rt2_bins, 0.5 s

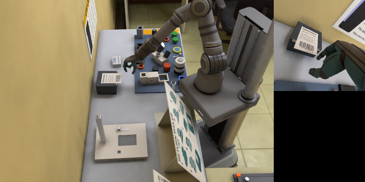R 365 -302 107, 15 13 -98, 62 -78 -1, 17, tips 13 19 105, 13 60 105, 5 36 62. Base. Camera 792 702 1225, -27 -59 -76, -89 45 -3

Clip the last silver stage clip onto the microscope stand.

0 93 96 134 124 132 55 202 128 128 128 128 128 128 128 128 128 128 128 128
